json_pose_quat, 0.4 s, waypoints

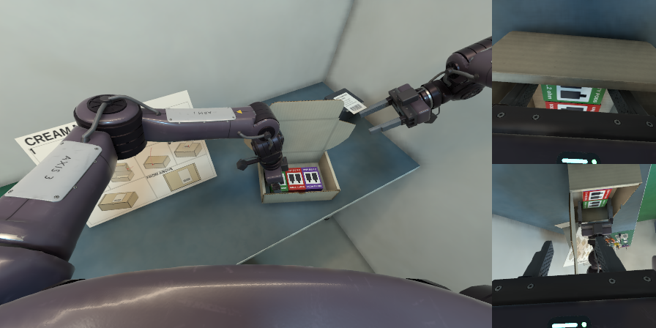R 550 -362 1007, -5 82 -57, -100 -5 1, 60. L 457 -109 821, 1 -25 -97, 100 4 0, 99. Base. Head 0 56. Camera 128 -3 1419, 55 0 -83, 0 -100 0
{"right": {"position": [0.550, -0.362, 1.007], "rotation": [0.314, -0.641, 0.612, 0.340], "gripper": 0.060}, "left": {"position": [0.457, -0.109, 0.821], "rotation": [0.091, 0.687, 0.715, -0.090], "gripper": 0.099}, "base": [0.000, 0.000, 0.000], "head": [-0.001, 0.979]}

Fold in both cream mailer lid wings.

{"right": {"rotation": [0.314, -0.641, 0.613, 0.339]}, "left": {"position": [0.458, -0.101, 0.899], "rotation": [0.095, 0.687, 0.715, -0.086]}}
